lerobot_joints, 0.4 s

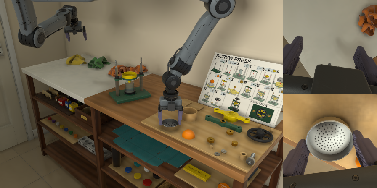R joints 39 56 -121 95 -14 -31 -80, 157 -342 42, 0 0 -100, 26 -97 0, 79. L joints 12 9 -2 94 3 -73 18, 608 324 320, 54 16 -83, 31 -95 2, 94. Torso joints 782. Base. Camera -896 -480 648, 89 23 -40, 24 -97 -2
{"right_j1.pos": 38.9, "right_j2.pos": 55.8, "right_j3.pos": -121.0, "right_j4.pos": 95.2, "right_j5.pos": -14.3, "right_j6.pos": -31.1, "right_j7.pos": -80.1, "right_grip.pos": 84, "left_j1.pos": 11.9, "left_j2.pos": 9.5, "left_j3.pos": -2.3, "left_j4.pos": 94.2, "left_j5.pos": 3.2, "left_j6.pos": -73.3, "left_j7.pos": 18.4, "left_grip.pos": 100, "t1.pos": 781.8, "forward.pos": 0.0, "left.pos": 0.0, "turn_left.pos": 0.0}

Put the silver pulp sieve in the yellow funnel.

{"right_j1.pos": 43.4, "right_j2.pos": 57.2, "right_j3.pos": -117.7, "right_j4.pos": 102.2, "right_j5.pos": -23.5, "right_j6.pos": -34.6, "right_j7.pos": -75.5, "right_grip.pos": 73, "left_j1.pos": 12.0, "left_j2.pos": 9.5, "left_j3.pos": -2.3, "left_j4.pos": 94.2, "left_j5.pos": 3.2, "left_j6.pos": -73.3, "left_j7.pos": 18.4, "left_grip.pos": 100, "t1.pos": 781.9, "forward.pos": 0.0, "left.pos": 0.0, "turn_left.pos": 0.0}
